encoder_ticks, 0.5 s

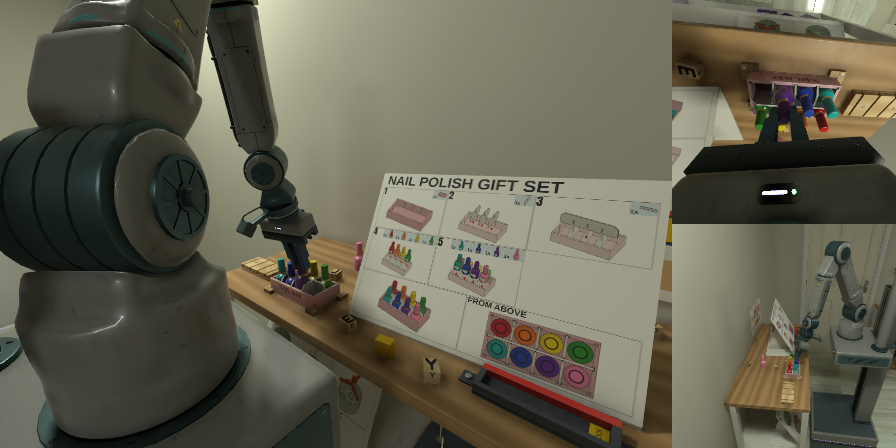R joints -38 26 -2 140 -98 7 123, 383 206 86, 29 5 -96, -20 98 -1, 15. Torso joints 605. Base. Camera 19 -290 341, 67 69 -27, 71 -70 -6
1614,2345,2029,3637,928,2123,3442,15,605,0,0,2048

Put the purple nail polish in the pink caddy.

1700,2378,2124,3636,780,2174,3582,0,605,0,0,2048
